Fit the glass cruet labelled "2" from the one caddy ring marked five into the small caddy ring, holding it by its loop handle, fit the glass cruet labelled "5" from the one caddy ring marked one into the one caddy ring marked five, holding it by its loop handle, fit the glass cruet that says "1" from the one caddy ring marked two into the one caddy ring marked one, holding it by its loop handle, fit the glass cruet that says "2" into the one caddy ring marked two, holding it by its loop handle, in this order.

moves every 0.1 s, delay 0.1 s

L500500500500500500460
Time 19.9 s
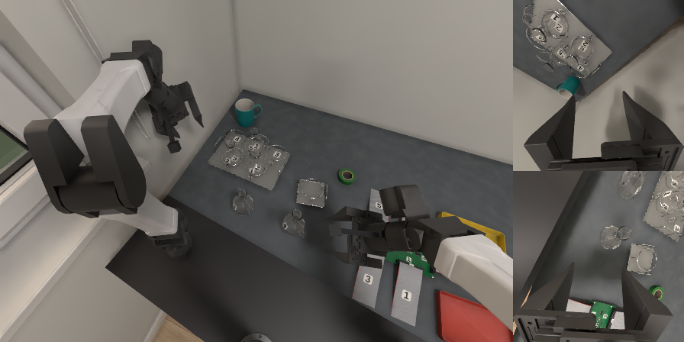C557 R543643295462588528517476596075 L451627366514591539410528467075

L501504501500504502460
L502509503500510505466
L506514504501520508500
L511517504503530512500
L514519506504539515500
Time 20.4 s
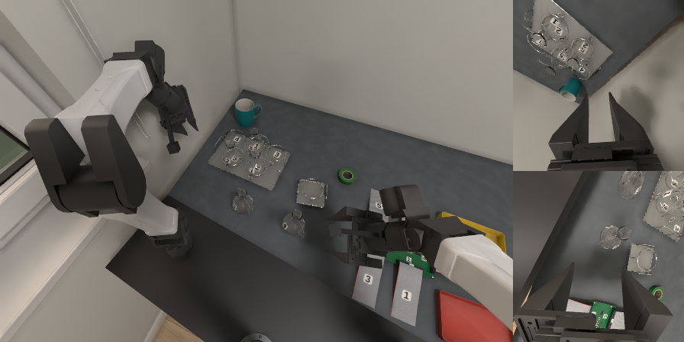C557 R543643295462588528517476596075 L454628366515591538405525479033

L515521506506545517500
L515521507507549518500
L514522507508551518500
L514521507509553519500
L515521508510554519500
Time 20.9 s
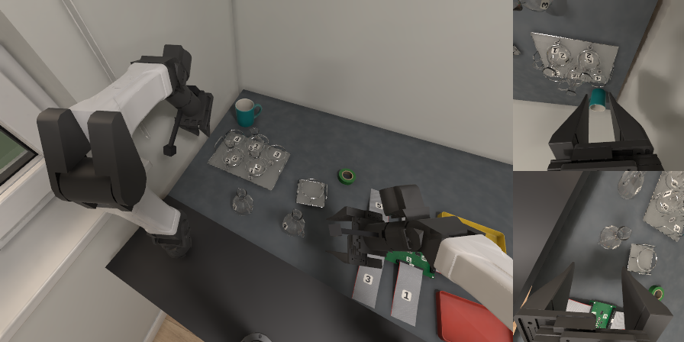C557 R543643295462588528517476596075 L461633366519592535404510526033

L516521509511554519500
L516521509511554518500
L515522510512554518500
L515521511512554518500
L516521511513555517500
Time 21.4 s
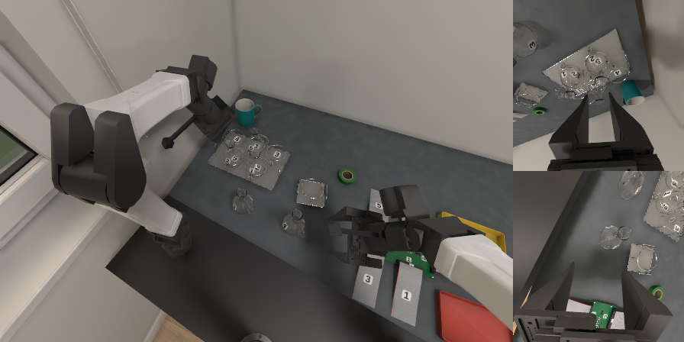C557 R543643295462588528517476596075 L469639367524592532441488580033

L518520511513555516500
L520520510514556515500
L522519509514556514500
L523518508514554512500
L522516509513551511500
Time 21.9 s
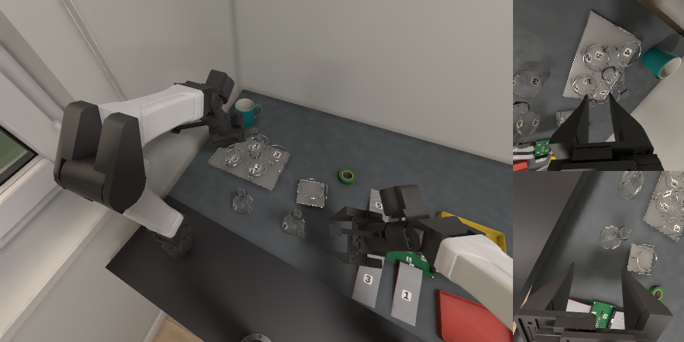C557 R543643295462588528517476596075 L475644368528592528500471596033

L521515508512547510500
L519513508511541508500
L518513505509535506500
L515512503507528505500
L513510503505521503500
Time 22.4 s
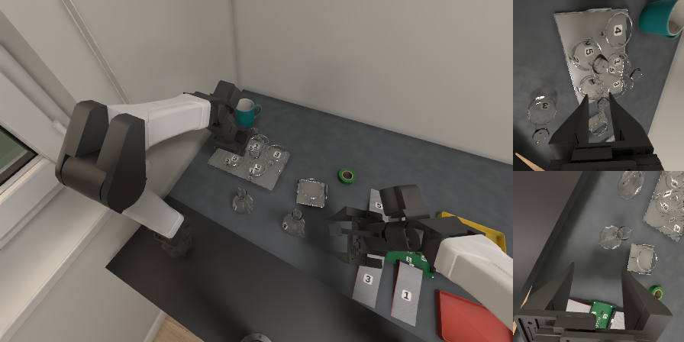C557 R543643295462588528517476596075 L480647370530592526543463582033

L510508502
hold
hold
hold
hold
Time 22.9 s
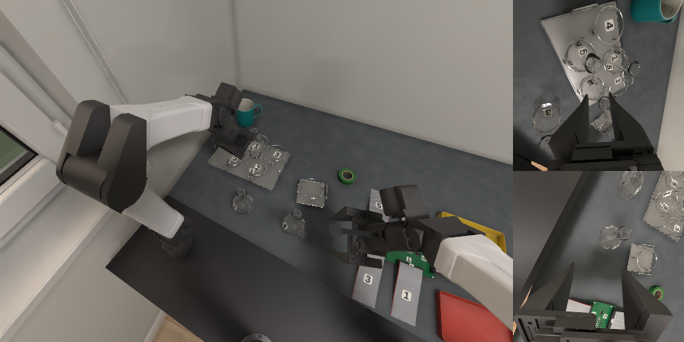C557 R543643295462588528517476596075 L481647371530592526551461576033

L507516499
L509525500499503500500
L511535502
L513541504499503500500
L512540508
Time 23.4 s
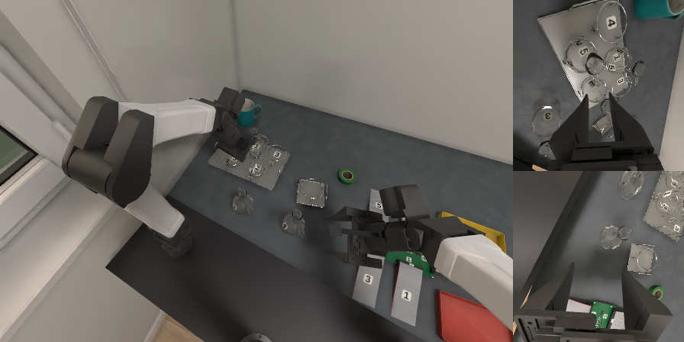C557 R543643295462588528517476596075 L482653371530592524553463576033

L511535512
L510528513
L509521513
L507515509
hold
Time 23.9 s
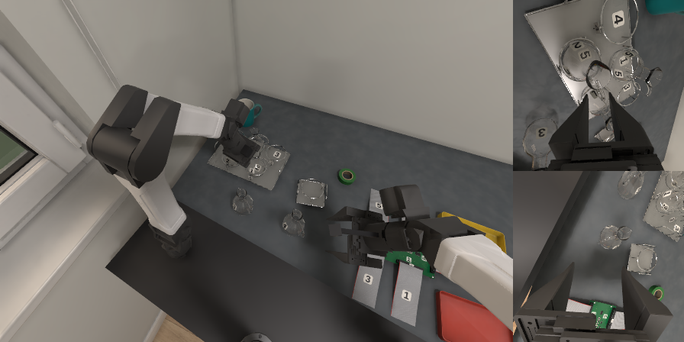C557 R543643295462588528517476596075 L485663374530592524554463576033

hold
hold
L502508499500501500468
hold
hold
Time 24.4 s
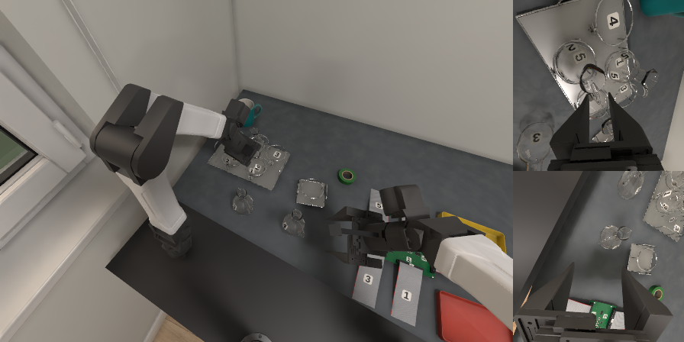C557 R543643295462588528517476596075 L485663375531591526553461575009

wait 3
L503487500501501499500
L505467502502500499500
L505453503
L505442501
L503444488503500499500
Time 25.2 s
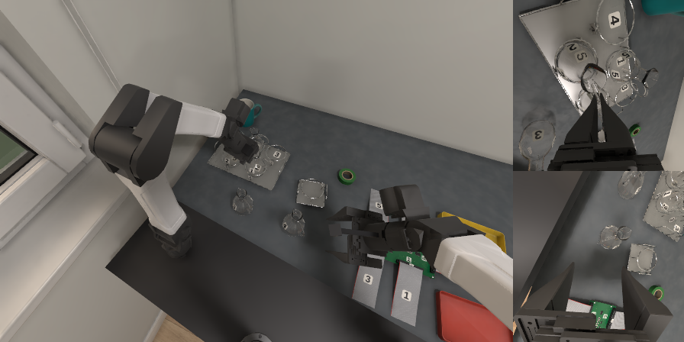C557 R543643295462588528517476596075 L486659375531592525554462575006

L501456468501499500500
L507471449500499501500
L516483440500498500500
L524495435500497501500
L530501439
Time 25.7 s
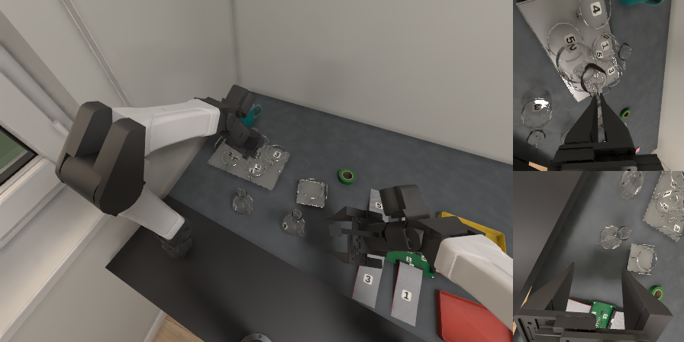C557 R543643295462588528517476596075 L492645364535589528555456571006

L541501450
L550499462
L554500471501490502500
L559500480501490502500
L562496488502490502500
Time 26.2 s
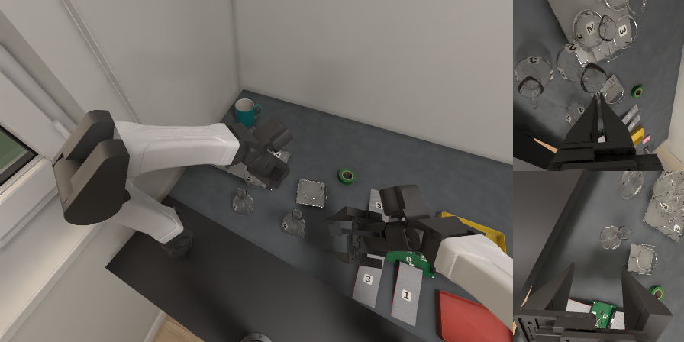C557 R543643295462588528517476596075 L511647343533592523559461571006

L562494493
L564495497503492502500
L564496501
L562497503
L558499505
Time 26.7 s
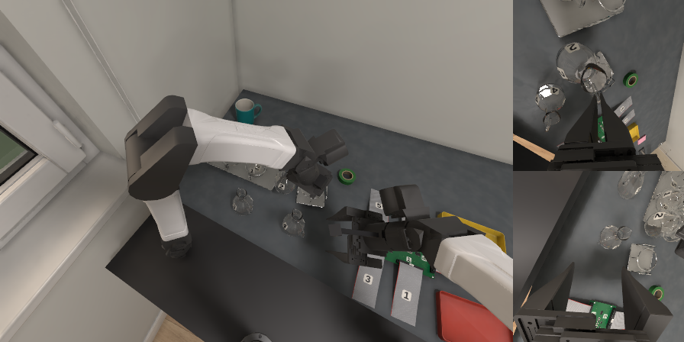C557 R543643295462588528517476596075 L534647339532591525556461573006

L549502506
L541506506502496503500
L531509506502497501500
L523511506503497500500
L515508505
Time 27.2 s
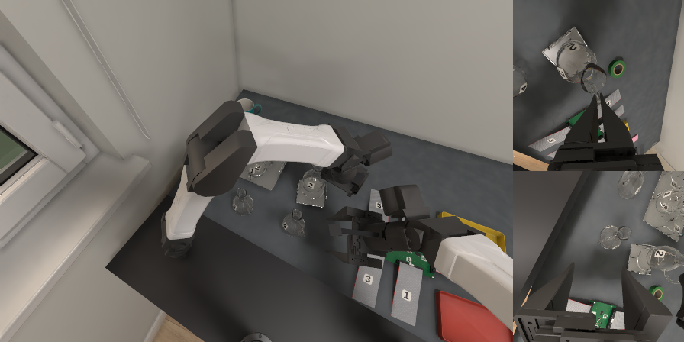C557 R543643295462588528517476596075 L556648341533591526554459574006

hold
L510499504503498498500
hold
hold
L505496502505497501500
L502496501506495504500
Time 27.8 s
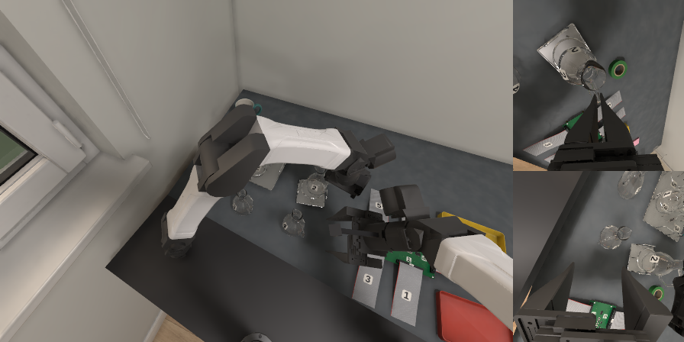C557 R543643295462588528517476596075 L557650341531591526553460575006

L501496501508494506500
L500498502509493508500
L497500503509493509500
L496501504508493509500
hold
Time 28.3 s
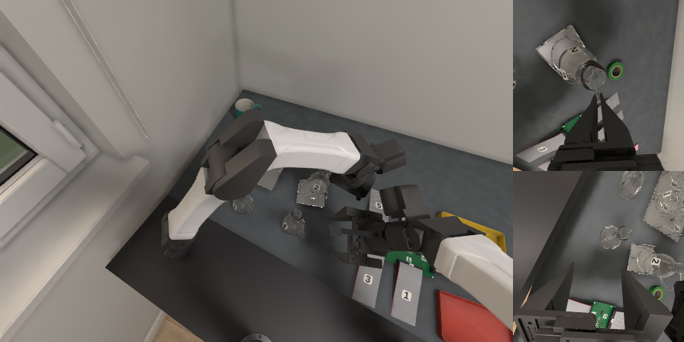C557 R543643295462588528517476596075 L559649341526591534552458574006

L495500504
hold
hold
L497508504502498502500
L497517504501499502500
